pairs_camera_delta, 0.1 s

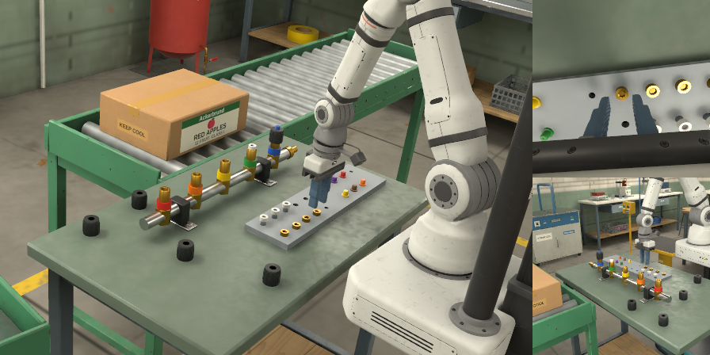R 122 52 1739, -13 88 45, -61 29 -74, 29. Base. Camera 866, 12 -89 -45

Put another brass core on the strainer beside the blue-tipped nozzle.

position x=+2 y=+5 z=+0 rotation rx=-0.1 ry=-1.2 rz=-1.1 | base forward=+0 left=+0 turn_left=+0.0
